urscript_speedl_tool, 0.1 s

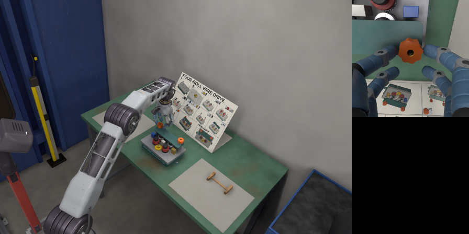R 18 1044 1156, -1 100 0, -75 -1 66, 36, tips 18 -26 147, 18 26 146, -18 26 147, -18 -26 146. Base. Camera 1156, 6 65 76, 100 -9 0

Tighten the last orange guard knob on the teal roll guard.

speedl(in_tool([0.005, 0.035, 0.002, 0.00, 0.03, -2.10]), a=5)
rq_move(182)
set_thumb([0.000, 0.000, 0.000])
set_index([0.000, 0.000, 0.000])
set_middle([0.000, 0.000, 0.000])
set_ring([0.000, 0.000, 0.000])
set_base([0.000, 0.000, 0.00])
